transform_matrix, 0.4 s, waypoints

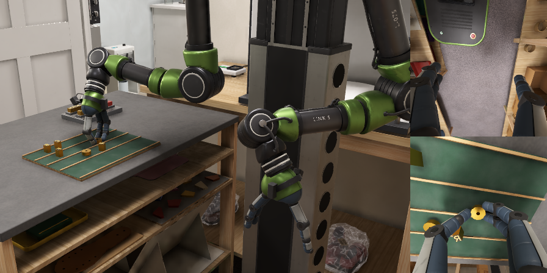R 216 -492 26, -4 -2 -100, -92 -38 4, 19, tips 0 -21 145, 12 15 147, -12 15 147. L 224 189 -15, 0 0 -100, 0 100 0, 126, tips 0 75 145, 12 -74 147, -12 -74 147. Base. Camera 955 643 533, -69 -63 -36, -68 74 0
right matrix: 0.379 -0.925 -0.038 0.216 -0.925 -0.379 -0.017 -0.492 0.001 0.041 -0.999 0.026; gripper: 0.019; thumb: 0.000 -0.021 0.145; index: 0.012 0.015 0.147; middle: -0.012 0.015 0.147
left matrix: -1.000 0.004 0.001 0.224 0.004 1.000 -0.002 0.189 -0.001 -0.002 -1.000 -0.015; gripper: 0.126; thumb: 0.000 0.075 0.145; index: 0.012 -0.074 0.147; middle: -0.012 -0.074 0.147
base: 0.000 0.000 0.000

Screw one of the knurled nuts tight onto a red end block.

right matrix: 0.391 -0.920 -0.033 0.216 -0.917 -0.387 -0.098 -0.492 0.077 0.069 -0.995 0.047; gripper: 0.004; thumb: 0.000 -0.016 0.144; index: 0.012 0.013 0.146; middle: -0.012 0.011 0.146
left matrix: -1.000 0.004 0.001 0.224 0.004 1.000 -0.003 0.189 -0.001 -0.003 -1.000 -0.015
